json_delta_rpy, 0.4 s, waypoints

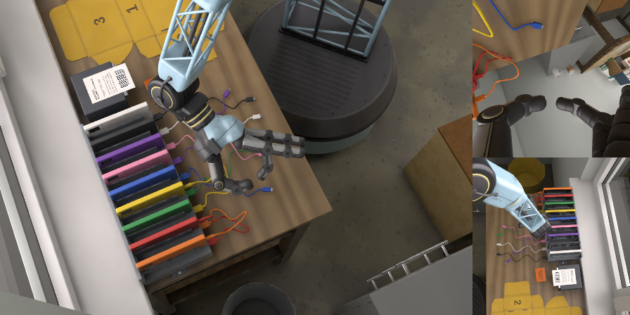R 729 18 902, 31 82 -49, -69 55 47, 15, tips 0 -20 158, 30 125 157, 0 18 160, -30 123 159. Camera 1074 108 2052, -31 -13 -94, -38 92 0

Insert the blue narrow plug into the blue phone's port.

{"arm": {"position": {"x": -25.9, "y": 9.5, "z": -31.0}, "rotation": {"roll": -20.9, "pitch": -2.3, "yaw": 29.9}, "thumb": {"thumb_x": 0.0, "thumb_y": 0.3, "thumb_z": -0.2}, "index": {"index_x": 0.0, "index_y": -0.1, "index_z": 0.1}, "middle": {"middle_x": 0.0, "middle_y": 0.8, "middle_z": -0.2}, "ring": {"ring_x": 0.0, "ring_y": 2.5, "ring_z": -2.4}}}
